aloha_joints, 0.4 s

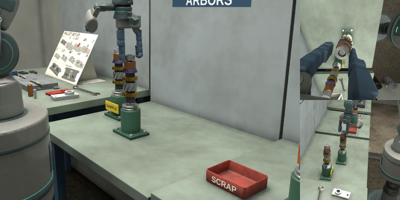R joints -17 16 111 0 53 -65, 487 143 299, 1 0 -100, -99 14 -1, 46. Torso joints 193. Base. Camera -21 -1020 473, 45 85 -26, 88 -47 0
[-0.303, 0.275, 1.930, 0.002, 0.924, -1.133, 0.52, 0.193, 0.000, 0.000, 0.000]

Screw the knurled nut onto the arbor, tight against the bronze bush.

[-0.269, 0.278, 1.926, -0.001, 0.931, -2.036, 0.52, 0.193, 0.000, 0.000, 0.000]
